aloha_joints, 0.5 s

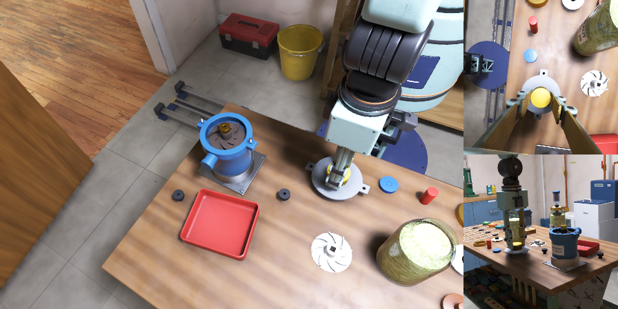R joints 5 39 136 -1 6 86, 557 -47 860, -1 0 -100, 100 1 -1, 51. Torso joints 157. Camera 955 -18 1481, -43 -36 -83, -51 85 -11
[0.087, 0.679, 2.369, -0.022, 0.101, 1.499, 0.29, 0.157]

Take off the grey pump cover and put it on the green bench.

[0.087, 0.721, 2.376, -0.030, 0.041, 1.510, 0.37, 0.157]
